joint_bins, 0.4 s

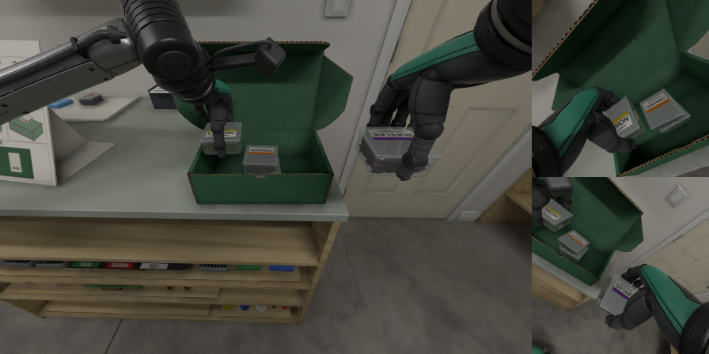R joints 117 59 -62 130 84 -104 68, 438 -162 1035, 0 -1 -100, 100 -2 0, 66, tips 16 5 124, 21 87 125, 5 87 125, -13 86 121, -28 85 109. L joints 109 40 -72 113 57 -92 67, 570 83 981, 13 1 -99, -99 0 -13, 67, tips 15 -4 125, 21 -86 126, 4 -86 125, -12 -86 121, -28 -85 109. Torso joints 134. Base. Head 0 24. Camera 215 0 1176, 76 0 -65, 0 -100 0

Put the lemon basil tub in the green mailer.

128 128 128 128 128 128 128 137 128 128 128 128 128 128 128 128 128 128 128 128 128 128 128 108 130 116 130 105 143 135 139 128 128 128 128 128 128 128 128 128 128 128 128 128 128 128 128 128 128 128 128 128
